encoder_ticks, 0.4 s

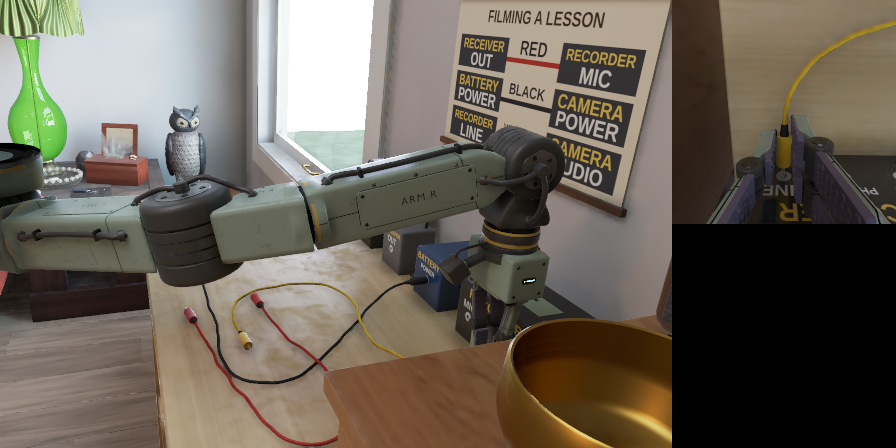R joints 64 102 -83 46 94 -102 -8, 740 -440 856, 2 0 -100, 17 99 0, 11. Torso joints 523. Base. Camera 245 -853 1241, 49 80 -35, 86 -51 5
2779,3205,1103,2568,3118,891,1961,11,523,0,0,2048

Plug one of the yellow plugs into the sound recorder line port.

2754,3204,1101,2529,3109,897,1945,0,523,0,0,2048
